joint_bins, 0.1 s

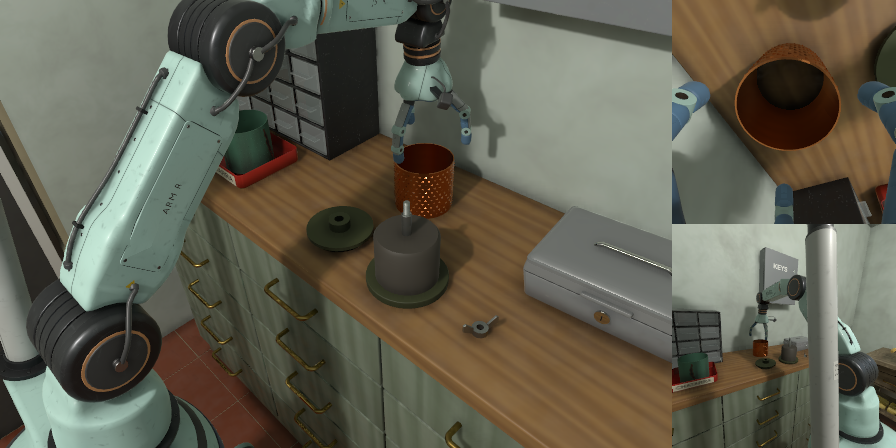R joints -2 27 64 0 74 -121, 587 24 146, 7 1 -100, -54 84 -3, 127, tips 0 -72 147, 62 36 147, -62 36 147. Torso joints 189. Base. Camera -82 -541 638, 49 62 -62, 74 -67 -8

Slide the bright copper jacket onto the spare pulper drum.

128 130 132 128 122 128 219 128 132 128 126 126 128 131 126 128 128 128 128 128
